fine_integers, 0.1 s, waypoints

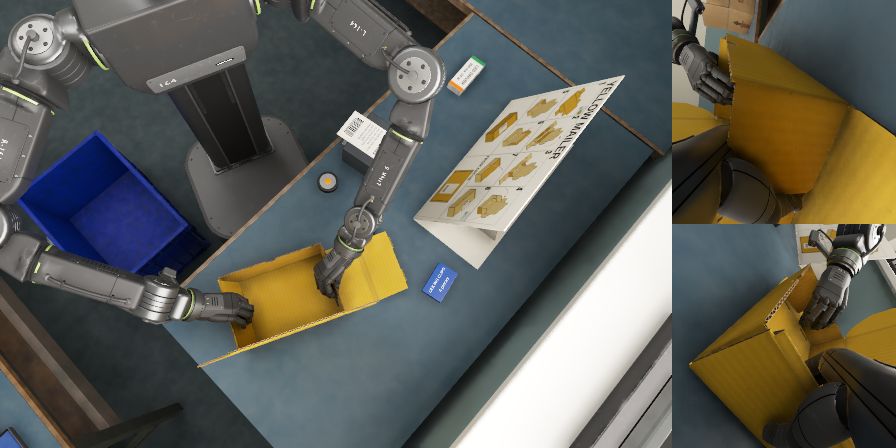R 556 -144 42, 35 -3 -94, 15 99 3, 25, tips 13 28 105, 18 66 105, 3 66 106, -11 63 103, -23 58 92. L 585 80 20, 56 -6 -82, 6 100 -3, 0, tips 13 -33 104, 18 -42 105, 7 -42 104, -10 -43 102, -24 -43 92. Base. Camera 704 26 1045, -24 11 -96, 41 91 1
55574,-14447,4249,2194,27763,-30,2549,1255,2789,10509,1779,6624,10547,334,6571,10574,-1081,6340,10281,-2320,5821,9231,58509,8047,2031,568,25397,-645,0,1270,-3266,10380,1769,-4161,10533,695,-4240,10401,-1046,-4343,10163,-2372,-4300,9188,0,0,0

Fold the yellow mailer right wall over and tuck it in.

55677,-14659,4247,2280,27845,12,0,1866,6486,8190,1682,4052,9856,333,5100,10090,-983,5573,10076,-2333,6044,9134,58530,8081,1428,459,25291,-730,0,2364,-7207,7693,1568,-2273,9505,392,-3376,9949,-984,-3928,9981,-2453,-3822,9010,22,-7,-3
